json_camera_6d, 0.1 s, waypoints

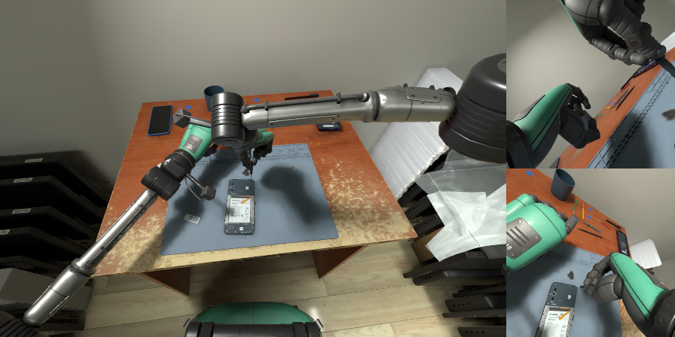R -10 -15 528, 4 68 73, 33 -70 64, 0, tips 13 38 125, 21 48 122, 4 54 122, -9 33 67, -19 34 62. L -97 -91 614, 26 -20 94, -38 88 29, 10, tips 17 -29 107, 18 -65 108, 6 -43 74, -10 -40 66, -21 -40 60. Base. Head 0 44. Camera 1259, 0 -60 -80
{"right": {"position": [-0.010, -0.015, 0.528], "rotation": [-0.944, -0.211, 0.253, 0.327, -0.699, 0.637], "gripper": 0.000, "thumb": [0.013, 0.038, 0.125], "index": [0.021, 0.048, 0.122], "middle": [0.004, 0.054, 0.122], "ring": [-0.009, 0.033, 0.067], "little": [-0.019, 0.034, 0.062]}, "left": {"position": [-0.097, -0.091, 0.614], "rotation": [0.886, 0.439, -0.152, -0.384, 0.876, 0.291], "gripper": 0.010, "thumb": [0.017, -0.029, 0.107], "index": [0.018, -0.065, 0.108], "middle": [0.006, -0.043, 0.074], "ring": [-0.010, -0.040, 0.066], "little": [-0.021, -0.040, 0.060]}, "base": [0.000, 0.000, 0.000], "head": [0.003, 0.766]}

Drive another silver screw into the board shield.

{"right": {"position": [-0.010, -0.017, 0.526], "rotation": [-0.966, -0.151, 0.208, 0.252, -0.717, 0.650], "gripper": 0.000, "thumb": [0.011, 0.046, 0.122], "index": [0.020, 0.047, 0.122], "middle": [0.005, 0.048, 0.120], "ring": [-0.009, 0.033, 0.067], "little": [-0.018, 0.034, 0.063]}, "left": {"position": [-0.097, -0.090, 0.613], "rotation": [0.886, 0.439, -0.152, -0.384, 0.876, 0.291], "gripper": 0.010, "thumb": [0.017, -0.028, 0.107], "index": [0.018, -0.065, 0.108], "middle": [0.006, -0.043, 0.074], "ring": [-0.010, -0.040, 0.065], "little": [-0.022, -0.039, 0.059]}, "base": [0.001, 0.000, 0.000], "head": [0.004, 0.766]}
